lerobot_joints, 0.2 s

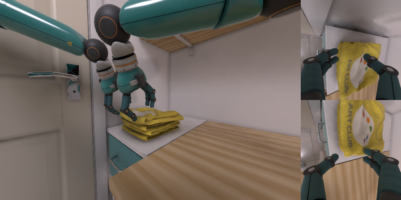R joints 130 16 -82 89 68 -92 128, 502 147 122, 55 -6 -83, 74 -43 52, 61, tips 0 -40 146, 12 39 147, -12 39 146. L joints 135 89 -111 118 -108 51 40, 587 274 121, 56 -6 -83, 74 -42 53, 61, tips 0 40 146, 12 -39 147, -12 -39 147. Torso joints 370. Base. Head 16 4. Camera 181 25 179, 96 28 -7, 28 -96 0
{"right_j1.pos": 130.1, "right_j2.pos": 15.9, "right_j3.pos": -82.4, "right_j4.pos": 88.6, "right_j5.pos": 68.5, "right_j6.pos": -92.1, "right_j7.pos": 127.8, "right_grip.pos": 48, "right_thumb_x.pos": 0.0, "right_thumb_y.pos": -39.6, "right_thumb_z.pos": 145.7, "right_index_x.pos": 11.5, "right_index_y.pos": 38.6, "right_index_z.pos": 146.7, "right_middle_x.pos": -11.5, "right_middle_y.pos": 38.6, "right_middle_z.pos": 146.5, "left_j1.pos": 134.6, "left_j2.pos": 88.7, "left_j3.pos": -110.6, "left_j4.pos": 118.0, "left_j5.pos": -108.2, "left_j6.pos": 51.0, "left_j7.pos": 40.4, "left_grip.pos": 49, "left_thumb_x.pos": 0.0, "left_thumb_y.pos": 39.9, "left_thumb_z.pos": 145.7, "left_index_x.pos": 11.5, "left_index_y.pos": -38.6, "left_index_z.pos": 146.8, "left_middle_x.pos": -11.5, "left_middle_y.pos": -38.8, "left_middle_z.pos": 147.0, "t1.pos": 370.3, "forward.pos": 0.0, "left.pos": 0.0, "turn_left.pos": 0.0, "pan.pos": 16.0, "tilt.pos": 4.0}

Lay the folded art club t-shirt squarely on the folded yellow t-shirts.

{"right_j1.pos": 131.7, "right_j2.pos": 17.0, "right_j3.pos": -79.3, "right_j4.pos": 87.7, "right_j5.pos": 72.1, "right_j6.pos": -94.4, "right_j7.pos": 125.5, "right_grip.pos": 49, "right_thumb_x.pos": 0.0, "right_thumb_y.pos": -39.9, "right_thumb_z.pos": 145.8, "right_index_x.pos": 11.5, "right_index_y.pos": 39.0, "right_index_z.pos": 146.7, "right_middle_x.pos": -11.5, "right_middle_y.pos": 39.0, "right_middle_z.pos": 146.5, "left_j1.pos": 137.5, "left_j2.pos": 89.0, "left_j3.pos": -108.6, "left_j4.pos": 116.3, "left_j5.pos": -100.4, "left_j6.pos": 54.9, "left_j7.pos": 34.7, "left_grip.pos": 49, "left_thumb_x.pos": 0.0, "left_thumb_y.pos": 39.5, "left_thumb_z.pos": 145.8, "left_index_x.pos": 11.5, "left_index_y.pos": -38.2, "left_index_z.pos": 146.9, "left_middle_x.pos": -11.5, "left_middle_y.pos": -38.4, "left_middle_z.pos": 147.0, "t1.pos": 370.4, "forward.pos": 0.0, "left.pos": -0.1, "turn_left.pos": 0.0, "pan.pos": 16.0, "tilt.pos": 4.1}
